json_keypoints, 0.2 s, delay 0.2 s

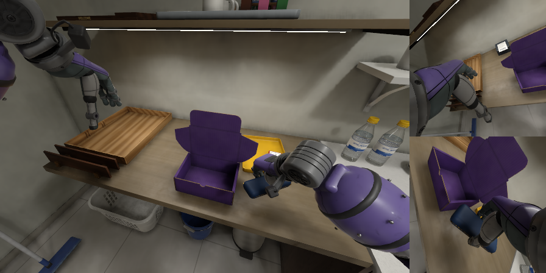R 438 -206 119, 9 -23 -97, 94 33 1, 51, tips 16 13 125, 21 79 126, 4 79 125, -13 79 121. L 471 218 358, 0 0 -100, -100 0 0, 96, tips 15 12 123, 21 -106 124, 4 -106 125, -13 -107 122. Base. Camera 106 -4 531, 82 -3 -57, -4 -100 0
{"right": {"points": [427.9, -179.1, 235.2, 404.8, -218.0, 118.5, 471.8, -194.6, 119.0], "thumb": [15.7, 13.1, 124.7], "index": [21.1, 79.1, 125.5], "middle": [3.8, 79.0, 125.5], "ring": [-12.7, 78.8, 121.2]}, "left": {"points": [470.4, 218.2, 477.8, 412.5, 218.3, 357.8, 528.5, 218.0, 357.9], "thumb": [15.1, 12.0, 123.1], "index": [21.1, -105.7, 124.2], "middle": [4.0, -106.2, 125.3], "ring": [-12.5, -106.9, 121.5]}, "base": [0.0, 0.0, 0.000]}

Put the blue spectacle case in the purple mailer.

{"right": {"points": [484.5, -90.3, 239.0, 457.1, -119.3, 122.4, 513.4, -118.9, 122.6], "thumb": [15.7, 31.6, 122.4], "index": [21.1, 69.4, 124.5], "middle": [4.0, 72.8, 124.3], "ring": [-12.6, 76.2, 120.8]}, "left": {"points": [470.7, 218.6, 477.7, 412.8, 218.5, 357.7, 528.8, 218.3, 357.7]}, "base": [0.1, 0.0, 0.000]}
